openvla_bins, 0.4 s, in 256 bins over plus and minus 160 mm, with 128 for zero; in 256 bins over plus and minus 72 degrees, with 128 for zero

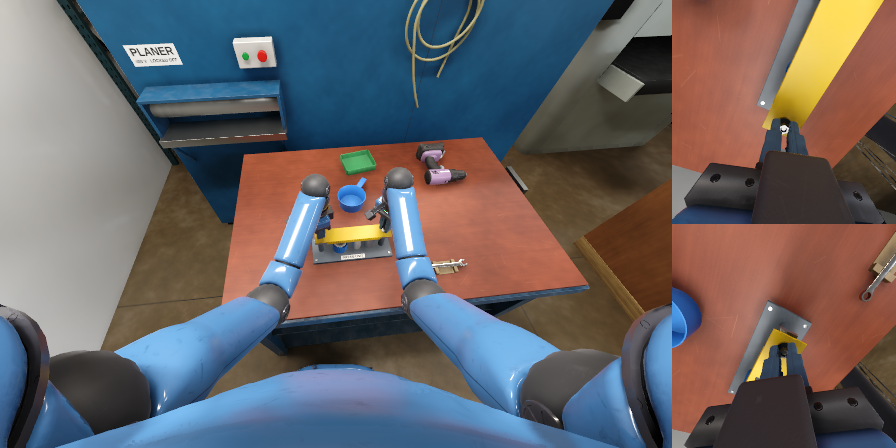R 173 10 866, 0 57 82, 70 59 -41, 12. L -56 30 850, 0 57 82, 36 76 -53, 12. Base. Head 0 55. Camera 845, 0 -57 -82

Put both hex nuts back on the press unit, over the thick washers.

128 128 128 128 179 201 0 128 128 128 128 179 201 0 128 128 128 128 128
